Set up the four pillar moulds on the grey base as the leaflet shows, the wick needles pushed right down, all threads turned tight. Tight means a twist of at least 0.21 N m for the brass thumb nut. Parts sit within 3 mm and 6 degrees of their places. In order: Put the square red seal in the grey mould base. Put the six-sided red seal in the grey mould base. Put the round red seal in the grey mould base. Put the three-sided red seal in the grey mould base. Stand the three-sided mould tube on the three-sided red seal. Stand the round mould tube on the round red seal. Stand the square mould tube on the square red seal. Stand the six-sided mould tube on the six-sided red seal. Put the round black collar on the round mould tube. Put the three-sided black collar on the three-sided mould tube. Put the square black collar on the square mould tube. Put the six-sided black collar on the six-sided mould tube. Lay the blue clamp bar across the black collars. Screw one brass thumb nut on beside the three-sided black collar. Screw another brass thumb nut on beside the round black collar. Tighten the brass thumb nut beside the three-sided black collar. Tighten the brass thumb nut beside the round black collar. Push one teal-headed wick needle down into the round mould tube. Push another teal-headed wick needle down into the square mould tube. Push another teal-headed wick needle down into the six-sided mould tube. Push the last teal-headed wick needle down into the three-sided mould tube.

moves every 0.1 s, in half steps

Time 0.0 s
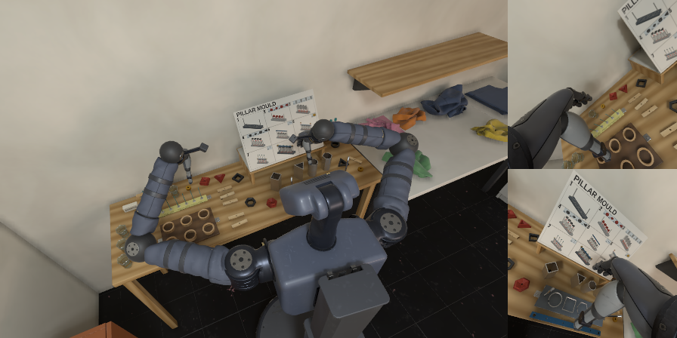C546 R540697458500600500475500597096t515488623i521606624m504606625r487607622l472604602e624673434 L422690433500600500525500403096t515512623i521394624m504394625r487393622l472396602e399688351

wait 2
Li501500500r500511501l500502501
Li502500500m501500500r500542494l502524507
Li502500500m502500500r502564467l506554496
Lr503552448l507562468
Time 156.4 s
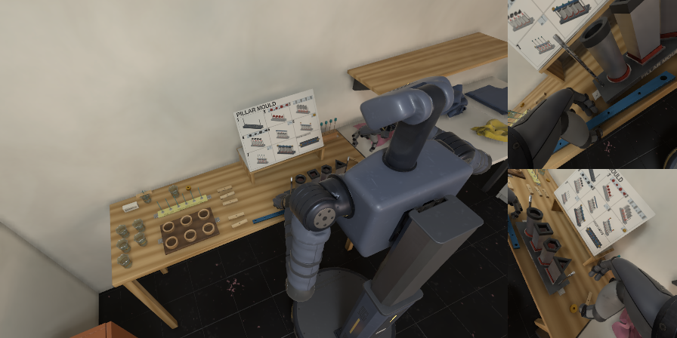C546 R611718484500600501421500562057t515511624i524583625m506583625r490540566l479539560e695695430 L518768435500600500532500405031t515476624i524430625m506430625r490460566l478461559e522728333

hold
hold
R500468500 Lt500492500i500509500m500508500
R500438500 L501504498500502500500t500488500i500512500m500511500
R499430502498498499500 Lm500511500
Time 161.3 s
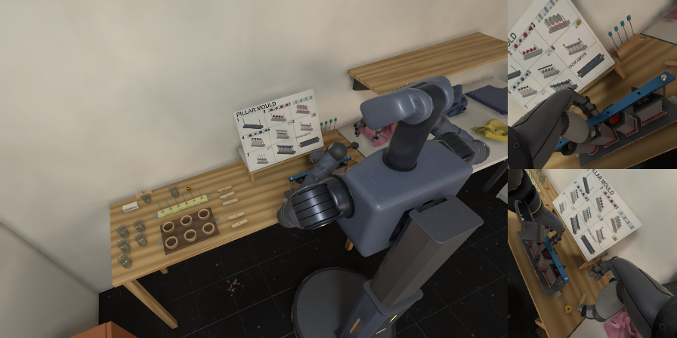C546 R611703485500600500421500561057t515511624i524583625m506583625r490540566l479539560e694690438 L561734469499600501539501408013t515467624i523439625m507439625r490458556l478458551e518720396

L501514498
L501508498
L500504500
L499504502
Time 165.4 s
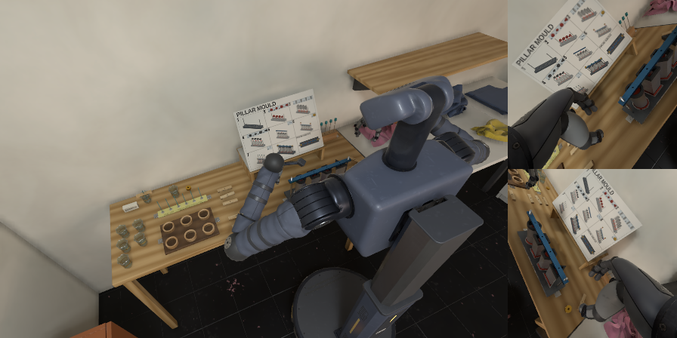C546 R611703485500600500421500561057t515511624i524583625m506583625r490540566l479539560e694690438 L509719444500600501503501400037t515479624i523427625m506427625r490460566l478461559e473708359

Le560552506
Le571556510
L500498500e577552513
Le579546516
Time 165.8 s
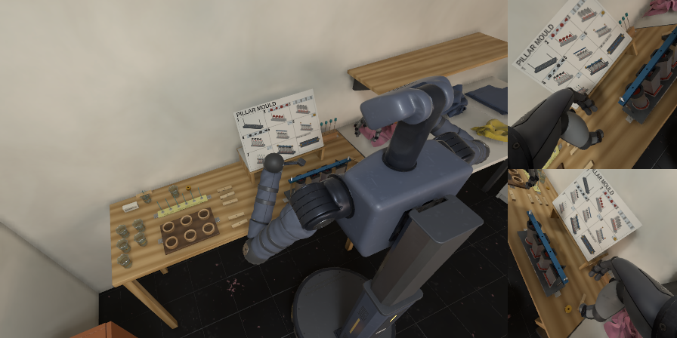C546 R611703485500600500421500561057t515511624i524583625m506583625r490540566l479539560e694690438 L509719444500600501503501400037t515479624i523427625m506427625r490460566l478461559e488719361

Le581540517
Le582534520
L500500500e583528523
Le578522523
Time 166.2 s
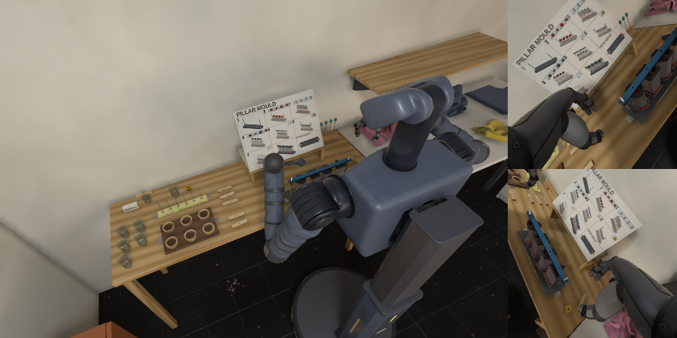C546 R611703485500600500421500561057t515511624i524583625m506583625r490540566l479539560e694690438 L509719444500600501503501400037t515479624i523427625m506427625r490460566l478461559e506727365

L500500500
hold
hold
L471498487500506500500e464494482
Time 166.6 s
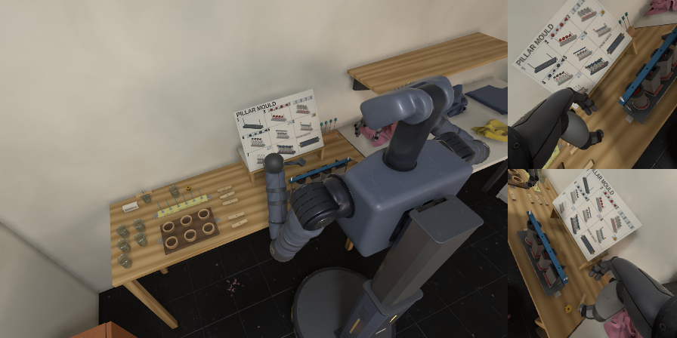C546 R611703485500600500421500561057t515511624i524583625m506583625r490540566l479539560e694690438 L509719444500600500503500400037t515479624i523427625m506427625r490460566l478461559e511728366

L444498473500512500500e440486464
L423498462500516500500
L416498459500516500500e436478449
L424496463500516500500e433472447
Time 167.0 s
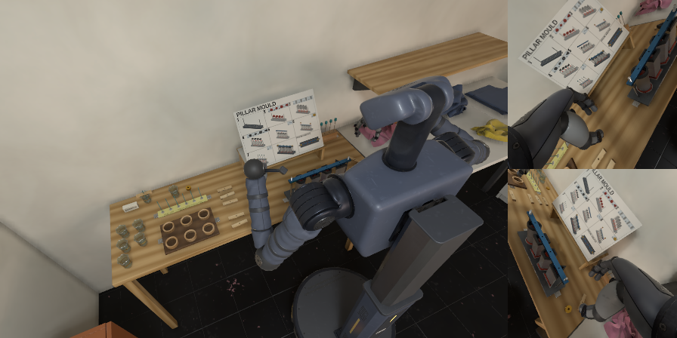C546 R611703485500600500421500561057t515511624i524583625m506583625r490540566l479539560e694690438 L492718436499600500491500400037t515479624i523427625m506427625r490460566l478461559e498725357

L439498471498512499500e450476458
L465498484500506500500
L489500494500502500500
hold
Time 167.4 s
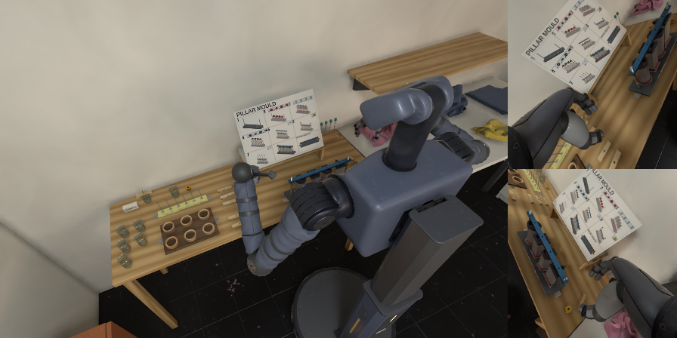C546 R611703485500600500421500561057t515511624i524583625m506583625r490540566l479539560e694690438 L486718433500600500487500401037t515479624i523427625m506427625r490460566l478461559e491721351

L502500501
hold
hold
hold
L502500501
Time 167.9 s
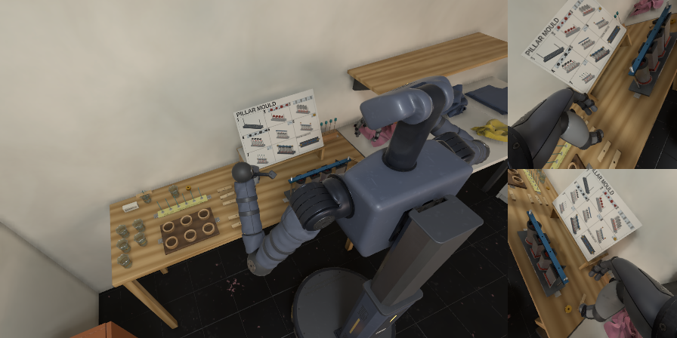C546 R611703485500600500421500561057t515511624i524583625m506583625r490540566l479539560e694690438 L486718433500600500487500401037t515479624i523427625m506427625r490460566l478461559e491721352

hold
hold
hold
B504500495
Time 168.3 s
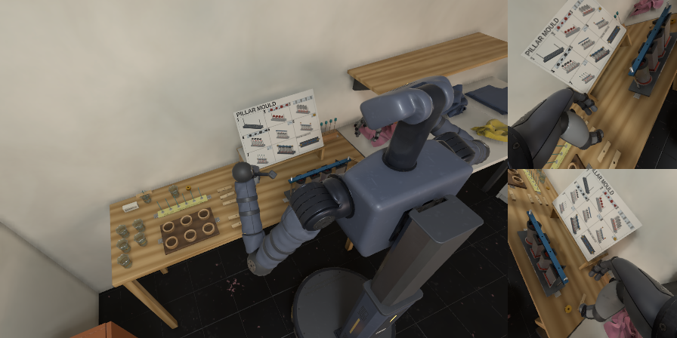C546 R611703485500600500421500561057t515511624i524583625m506583625r490540566l479539560e694690438 L486718433500600500487500401037t515479624i523427625m506427625r490460566l478461559e491721352

B516500482
L500500504 B532499465
R500504509 B544498452
L500506515 B549498447
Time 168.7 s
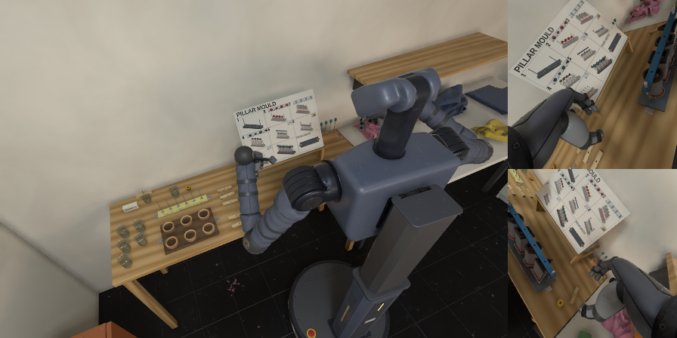C546 R620703495500600500428500570057t515511624i524583625m506583625r490540566l479539560e697690439 L490718458500600500476500403037t515479624i523427625m506427625r490460566l478461559e487721372

R501504507 B547498451
L503498497 B537499461
B521499477
hold
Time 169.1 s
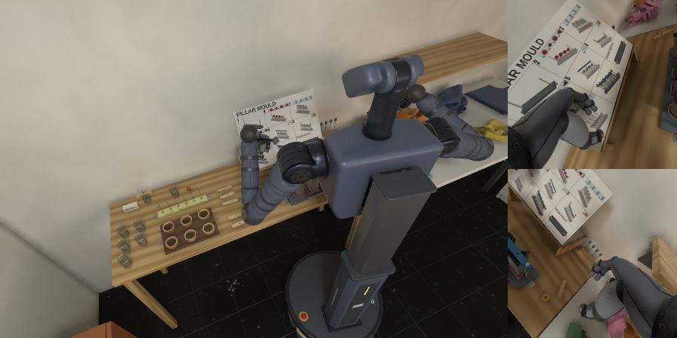C546 R629703505500600499435501576057t515511624i524583625m506583625r490540566l479539560e700689441 L497718482500600499466499406037t515479624i523427625m506427625r490460566l478461559e484721400

L497496487
R498496493
hold
L500502506
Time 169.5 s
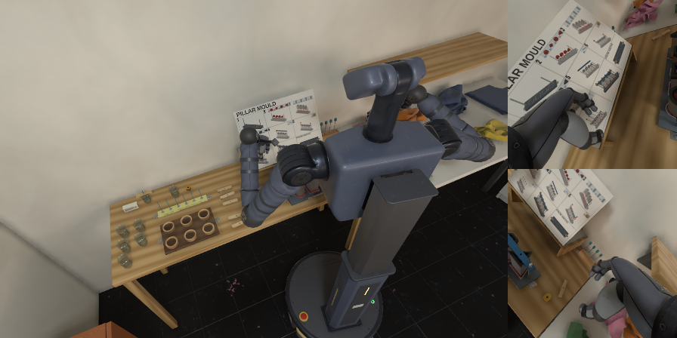C546 R629703504500600500435500576057t515511624i524583625m506583625r490540566l479539560e700690441 L496718479500600500467500406037t515479624i523427625m506427625r490460566l478461559e484721399

hold
hold
hold
hold
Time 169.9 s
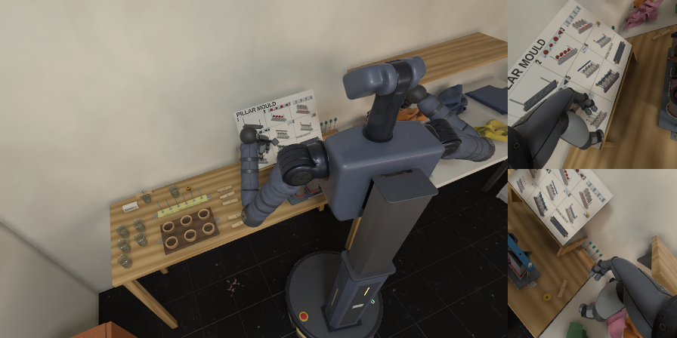C546 R629703504500600500435500576057t515511624i524583625m506583625r490540566l479539560e700690441 L496718479500600500467500406037t515479624i523427625m506427625r490460566l478461559e484721399

hold
R491534493t500505500i500495500m500492500 L460502489501488502500
R481572480500498500500m500490500 L416504475501474502500
R471598469t500505500i500495500m500496500 L393506466503466505500
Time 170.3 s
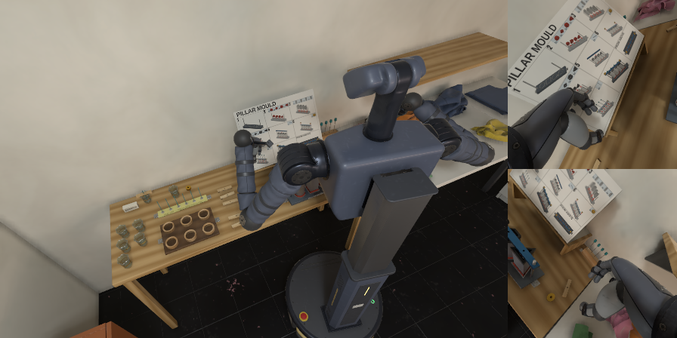C546 R626713501500600499434501575047t515515624i524579625m506575625r490540566l479539560e700692437 L484719477498600501479501402037t515479624i523427625m506427625r490460566l478461559e482721394

R468612466502498501500t500504500i500495500m500496500 L385508466503466505500e497496458
R474624474t500504500i500495500 L383512474502466507500
R484628483500498500500t500504500 L385516481500464506500
R490630491t500501500i500499500 L384518485500464506500
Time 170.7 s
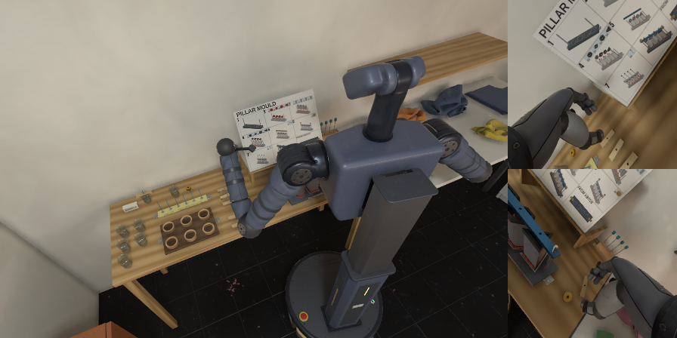C546 R621740496500600499433500575039t515519624i524573625m506573625r490540566l479539560e696702426 L459721471494600501505502400037t515479624i523427625m506427625r490460566l478461559e481720386

R495626495t500509499i499496500m500496499r500500498l500500499 L381520486500466506500
R497606495t500502500i500499500m500499500r499500500l500501500 L382524492500468506500
R499580498t500509499i499496500m500496500r500500498l500500499e477526477 L382528501500468506500e488494515
R500546500t500497501i500501500m501502501r500500501l500500501 L385532510500468506500e486494527
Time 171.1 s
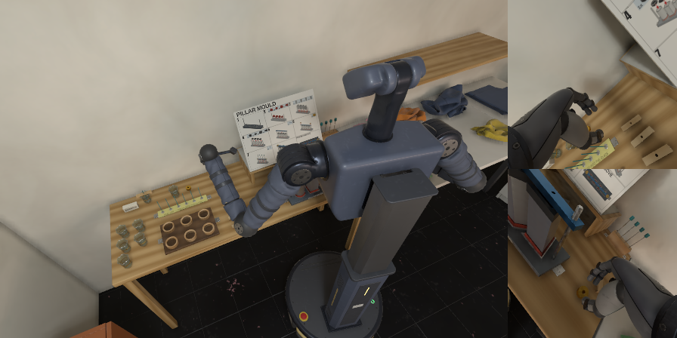C546 R621761496500600500433500575030t515525624i523571625m506570625r490540565l479539559e691708419 L433727470490600500529502404037t515479624i523427625m506427625r490460566l478461559e478718387

L388536517500470508500e482490535
R502502501 L390540524500472508500
R500500500m500501500 L391544526500472506500
L397554528498474506500
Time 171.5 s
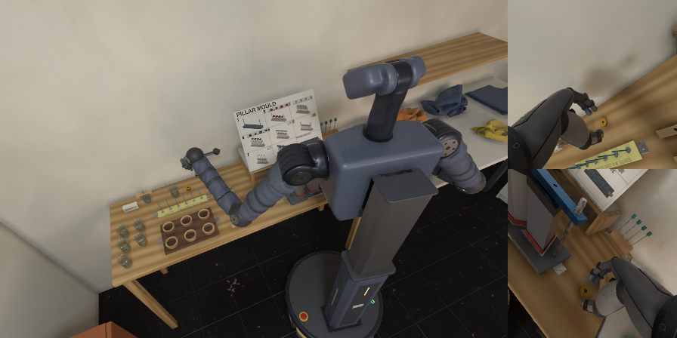C546 R621762496500600500433500575036t515521625i523572625m507573625r490540566l479539560e690709419 L409736474487599496549503413037t515479624i523427625m506427625r490460566l478461559e474715395

L406566526498476506500
L428586520501482504500
L453596514501488504500
L477588508499494504500
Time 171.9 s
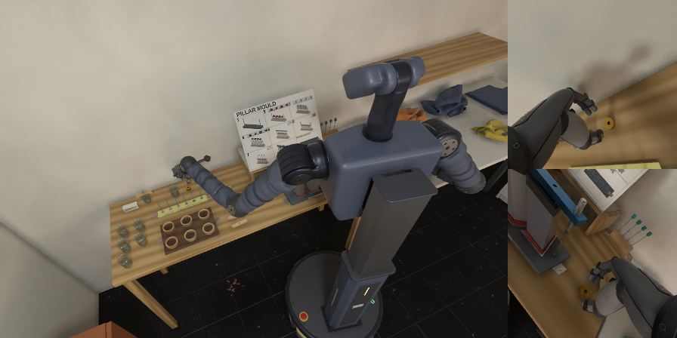C546 R621762496500600500433500575036t515521625i523572625m507573625r490540566l479539560e690709419 L394755477486599494559503419037t515479624i523427625m506427625r490460566l478461559e471712404

L492568506
L501538504
L501514502
L502504501502498501500
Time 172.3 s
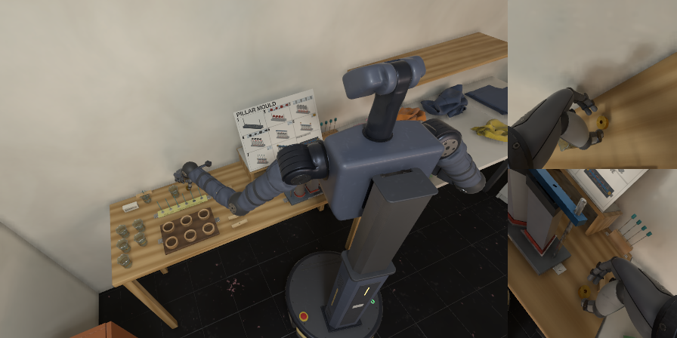C546 R621762496500600500433500575036t515521625i523572625m507573625r490540566l479539560e690709419 L394762478485599494559504419037t515479624i523427625m506427625r490460566l478461559e472713406

hold
L500500500500500500500
hold
hold
R500514500 L500506500500510500500
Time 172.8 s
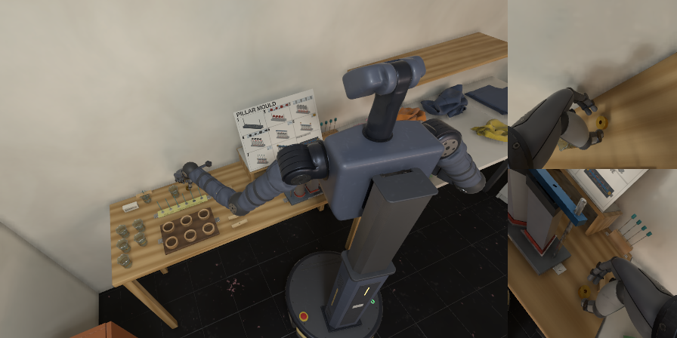C546 R621762496500600500433500575036t515521625i523572625m507573625r490540566l479539560e690709419 L394762478485599494559504419037t515479624i523427625m506427625r490460566l478461559e472713406

R500526500 L501514498500518500500
R500526500 L501524498500516500500
R500520500 L501530498500510500500
R500514500 L500520500500506500500
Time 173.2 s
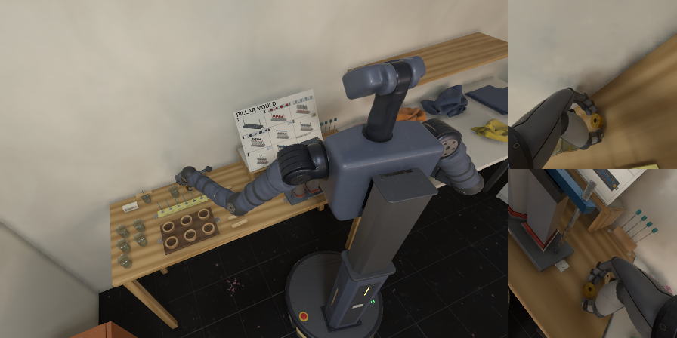C546 R621767496500600500433500575037t515521625i523572625m507573625r490540566l479539560e689710418 L394767477484599495550504413037t515479624i523427625m506427625r490460566l478461559e471712406

R500508500 L500508500
hold
hold
L500502500
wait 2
R502502501500502500500t500505500i500497500m500496500 Lt500496500i500504500m500504500
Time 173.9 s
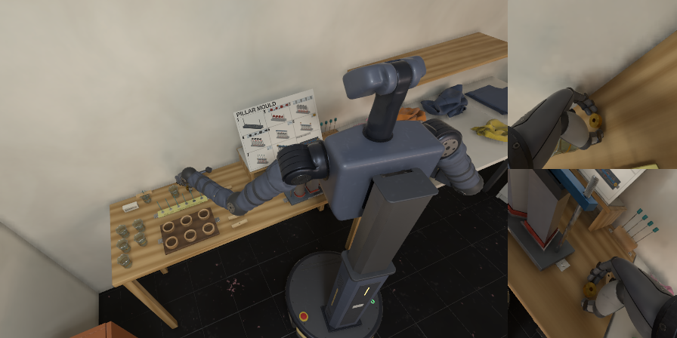C546 R621768496500600500433500575036t515521625i523572625m507573625r490540566l479539560e688711418 L394768477484599496549504413037t515479624i523427625m506427625r490460566l478461559e471712406

Rt500506500i500490500m500489500 L500502500500502500500t500489500i500511500m500511500
Rm500493500 Lt501492499i500504499m500503499
Rt499506500i500495500m500495500 L500502500500498500500t502482495i499509497m500508497r500499498l501499498
Rt500506500i500497500m500497500 Lt503473490i498513496m499511495r500500497
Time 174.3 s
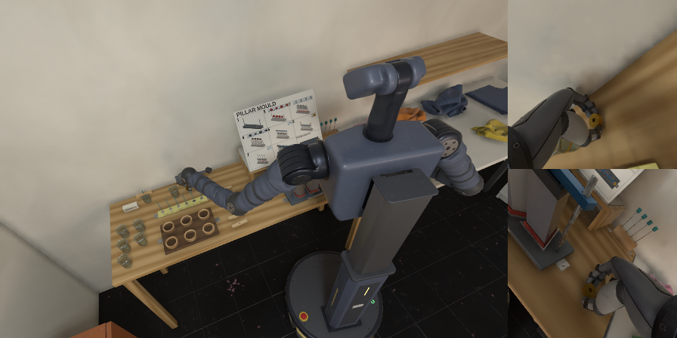C546 R621768496500600500434500575025t515524625i523564625m507565625r490540566l479539560e688711418 L394768477484599496549504413023t515472624i523433625m506433624r490460565l479461559e471712406

Rt501513497i500496499m500495498r500500499l500500499 Lt503473490i498515496m499514495l501499497
R500502500t502523493i499490497m499490496r500500497l501500497 Li498516496r500500497
R500498500t502527490i498488495m499488494 L502496501i498516495r500500497l500500498
R500474500t502522492i498489496m499490495r500500497 L504468499500502500500t502474490l500500498
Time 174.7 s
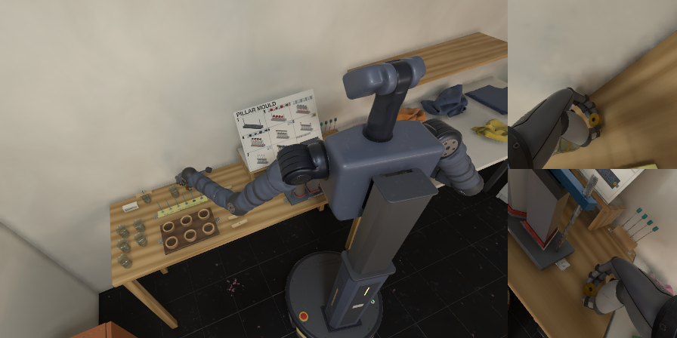C546 R621768496500600500434501575020t516528625i524564625m506563625r490540564l479539557e688711418 L394768477484599496550504413020t515470623i523435625m505435624r490460561l479460556e471712406

R498442501t501521493i498488496m500488495r500500497l501500497 L511434499r500500497l500500498
R497412503t501520494m500489496 L537412494501508498500
R493392504t501522493r500500497 L570408488501514498500i498515495r500499497l500499498
R483386510r500500497l500500498 L597418485501518496500e525524447
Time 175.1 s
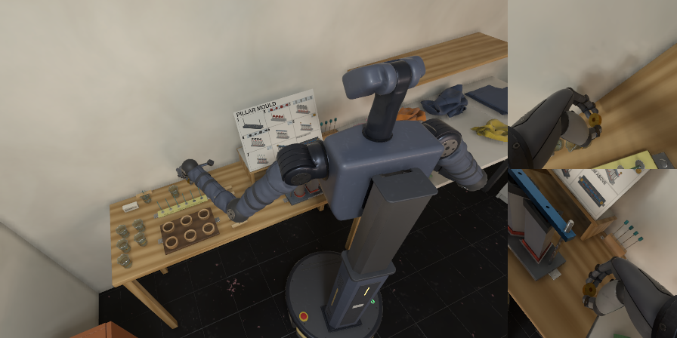C546 R620750496500600500434500575021t515527624i524563625m506563625r490540561l479539555e692707421 L402751476484599497544504411020t515470623i523435625m505435624r490460559l479460553e472714398

R473388515t502521494i498489497l500500498 L614436484502520494500t501475491i498514495m500511496l500499498
R465392523500502500500 L621446483500522494500r499499499l500499498
R460398526t502519494i498490497m499490496r500501498l500501498 L621446483500524494500
R463416523t502519495 L622446486500524494500
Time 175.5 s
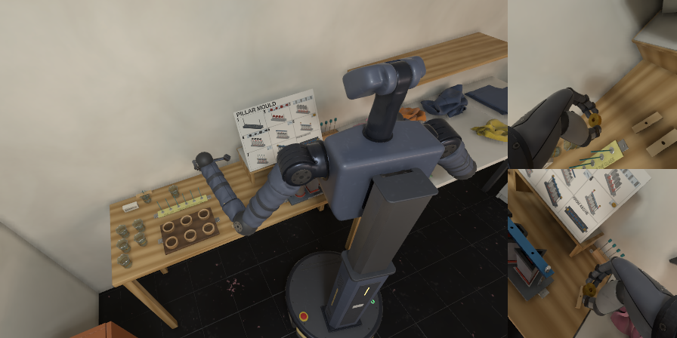C546 R613727501500600500435500576021t515527624i524563625m506563625r490540558l479539553e688707437 L428738473487599500530504405020t514470623i523435625m505435624r490458557l478458551e478718387

R471436515t502518495i499491497m500491497 L622448488500524494500t502476491r500499499
R483462508500502500500m500492497r499501499l500501499 L624452493498526493500
R495486505499502502500t501517495 L627454500498526493500e515508500
R499498502i498492498r500502499 L626456508500526494500
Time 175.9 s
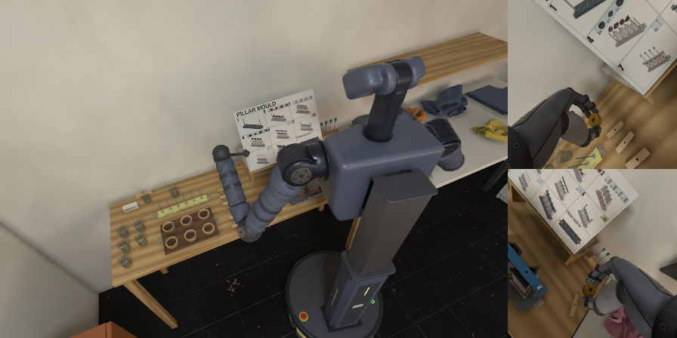C546 R609718503500600500436500576021t515527625i524563625m506563625r490541557l478541551e684707445 L454727471490600501512502401020t514470623i523435625m505435624r490458556l478458551e482720383

R500500500t501516496l500501500 L629458515500526494500
Rr500502499 L629464521498528493500
L627468529498528493500i498513496m501510496r500499500
Rm500493497 L625472536498528493500e508508569
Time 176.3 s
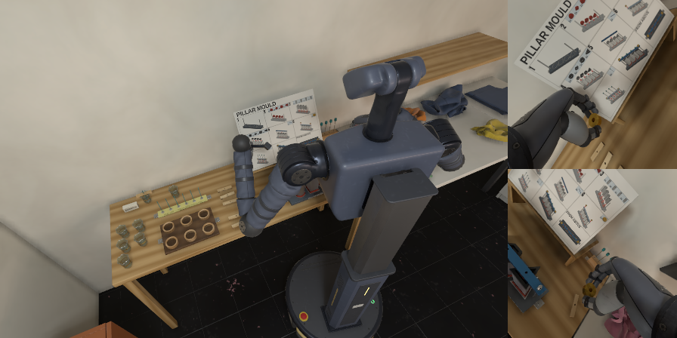C546 R609718503500600500436500576021t515527625i523563626m506562625r490543556l478542551e684707445 L482719475494600502492501400020t514470623i523435625m506435624r490458556l478458551e483721389

L626474541498530493500e515508581
Rt501515496 L623474542498530493500e520504586
L616478540498526493500e511494580
L585500530499520496500e497490543
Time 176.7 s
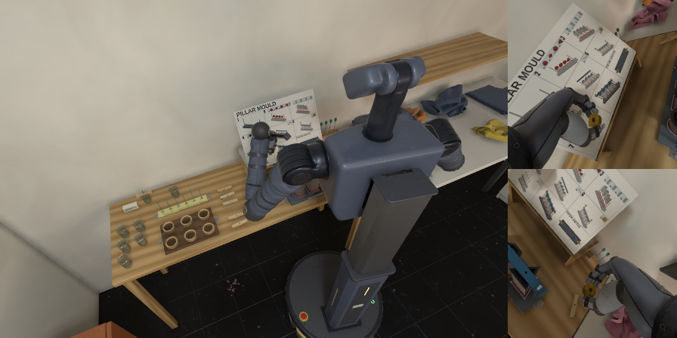C546 R609718503500600500436500576021t515527625i523563626m506562625r490543556l478542551e684707445 L508714484499600500472500404021t514470623i523435625m507435624r490457556l478458551e486721407

L550522516499512498500e498498508
L521522506e504504495
L508510502501502498500
hold
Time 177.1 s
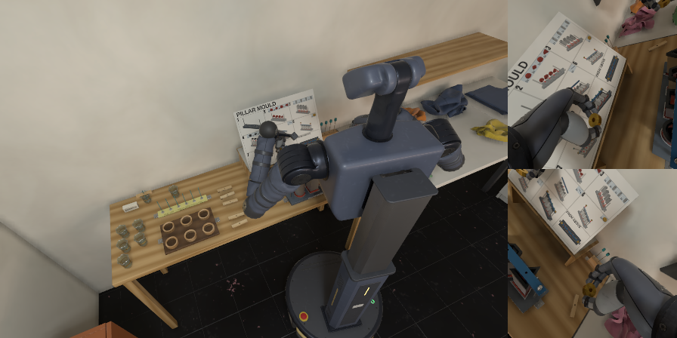C546 R609718503500600500436500576021t515527625i523563626m506562625r490543556l478542551e684707445 L515718486499600500466500406021t514470623i523435625m507435624r490457556l478458551e486721408

L502500501501500498500
hold
R500498500 L500500500
hold
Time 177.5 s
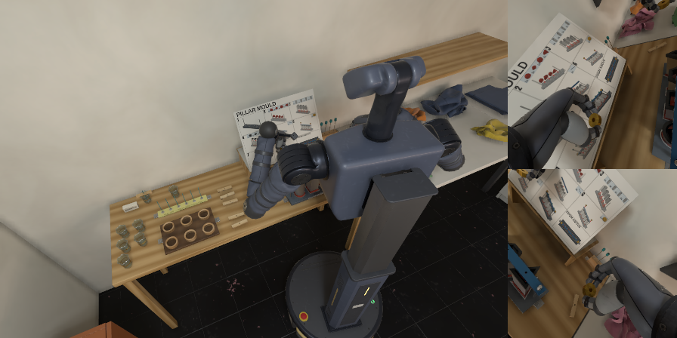C546 R609718503500600500435500576021t515527625i523563626m506562625r490543556l478542551e684707445 L515718486500600500466500406021t514470623i523435625m507435624r490457556l478458551e486721408

hold
B499500501
B491500510
B476499526
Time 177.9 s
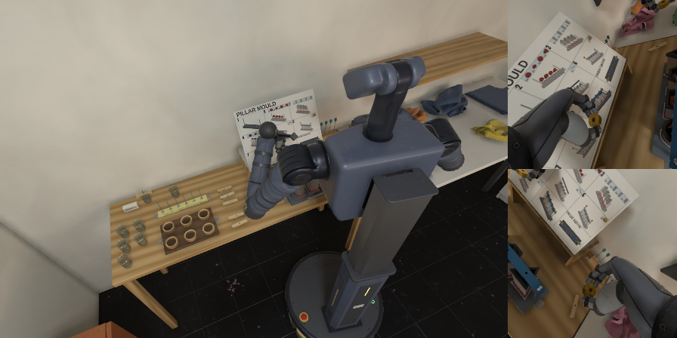C546 R607718503500600500434500575021t515527625i523563626m506562625r490543556l478542551e683706446 L514718484500600500468500405021t514470623i523435625m507435624r490457556l478458551e486721405

B461499538
R496492486 L497494484 B452499541
R500494487 Lt503477492 B451499543
B457499540
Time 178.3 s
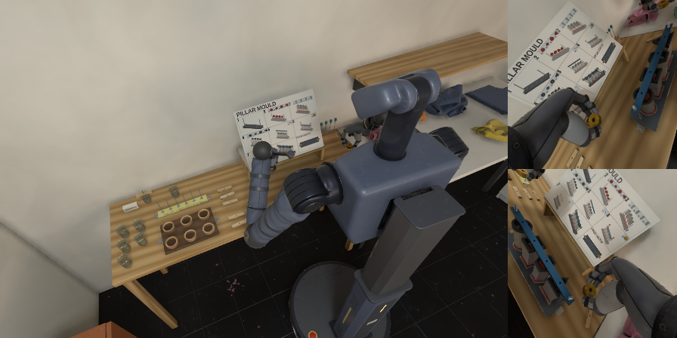C546 R595717485500600500424500565021t515527625i523563626m506562625r490543556l478542551e678707441 L505718453500600500482500402021t514470623i523435625m507435624r490457556l478458551e489721372

B471500526
B488501509
R501504512 L498504512
hold
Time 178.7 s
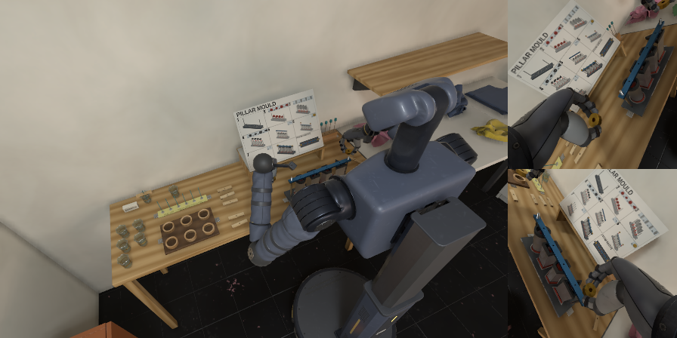C546 R593718479500600500421500562021t515527625i523563626m506562625r490543556l478542551e678706438 L504718443500600500486500401021t515471624i523435625m507435624r490457556l478458551e492721361

hold
hold
hold
hold
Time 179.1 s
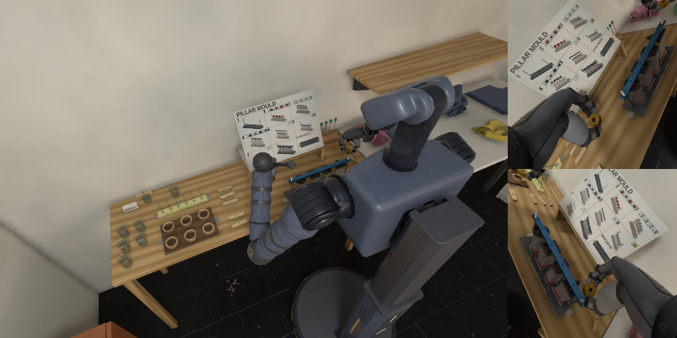C546 R592718479500600500421500562021t515527625i523563626m506562625r490543556l478542551e677706438 L504718443500600500486500401021t515471624i523435625m507435624r490457556l478458551e491721361

R499502502 L501500503
hold
hold
R503502499500482500500 L530506511503500506500 B500500500
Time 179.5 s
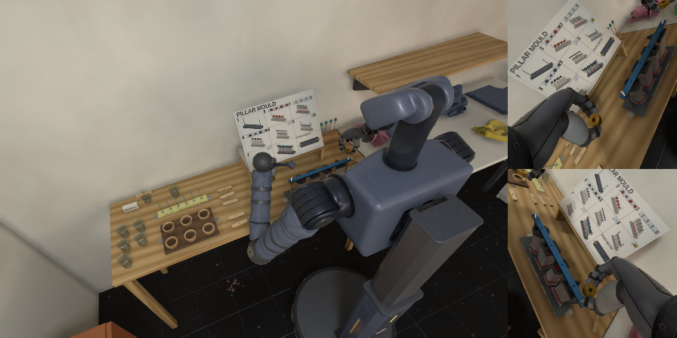C546 R592718480500600500421500561021t515527625i523563626m506562625r490543556l478542551e677707438 L504718444500600500487500401021t515471624i523435625m507435624r490457556l478458551e491721361

R507506504500464500500 L562516528505500512500
R511508510500454500500 L589522541507500517500
R511510510500448500500 L599526544509500518500
R509510509500446500500 L577530533506500514500
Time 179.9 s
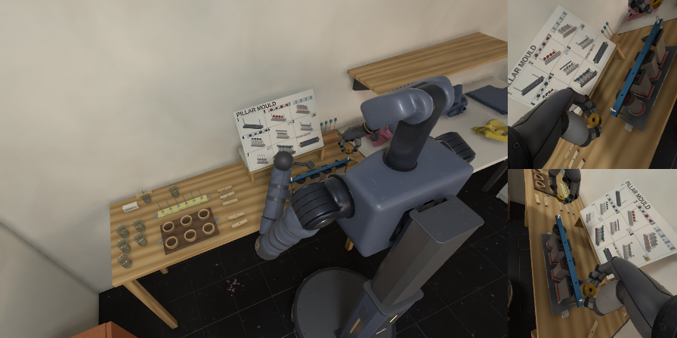C546 R594720481500600500406500533021t515527625i523563626m506562625r490543556l478542551e681702440 L520722452489599505487503401021t515471624i523435625m507435624r490457556l478458551e499724367

R508510506500446500500 L544532518504500509500
R506508505500446500500 L517522506
R506510505500446500500 L504510502
R507512508500448500500
